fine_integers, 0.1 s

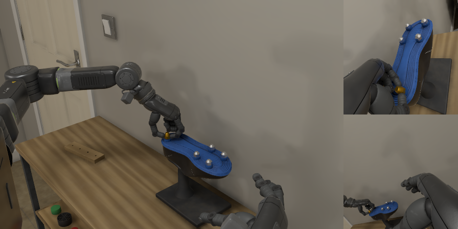R 462 -98 356, -21 95 -22, 93 27 25, 96, tips 15 -12 123, 21 106 124, 4 106 125, -13 107 122, -28 104 102. L 464 420 204, 0 0 -100, -92 39 0, 5, tips 17 -32 106, 18 -60 108, 6 -44 74, -10 -40 66, -21 -39 59. Base. Camera 246 -623 785, 20 88 -43, 97 -24 -6
46200,-9831,35614,-10125,-16631,-11206,9600,1496,-1204,12306,2111,10565,12424,396,10633,12532,-1254,10669,12163,-2813,10437,10222,46367,42024,20367,-17322,26184,-31,531,1706,-3183,10623,1800,-6046,10790,643,-4382,7423,-1005,-4002,6580,-2150,-3903,5936,0,0,0

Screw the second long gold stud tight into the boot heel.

46210,-9852,35607,-10119,-16633,-11213,9600,1492,-1200,12307,2112,10562,12425,393,10631,12533,-1256,10666,12164,-2815,10434,10224,46461,41993,20335,-14658,27769,-45,0,1815,-3900,10266,1953,-5230,10334,643,-4379,7129,-1005,-4002,6334,-2041,-3900,5634,7,-1,-1
